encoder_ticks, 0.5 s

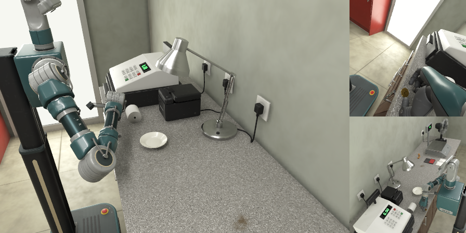R joints 25 47 -55 140 65 -72 -16, 244 -7 10, -10 0 -99, -1 100 0, 20, tips 17 22 107, 17 72 108, 6 43 74, -10 40 66, -21 39 60. Torso joints 752. Camera 220 -1109 679, 26 82 -50, 95 -31 -2
2335,2583,1419,3638,2785,1229,1869,20,17,22,107,17,72,108,6,43,74,-10,40,66,-21,39,60,752

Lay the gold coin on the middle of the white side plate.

2319,2584,1406,3627,2761,1239,1858,21,16,22,106,16,72,108,6,43,74,-10,40,66,-21,39,59,752
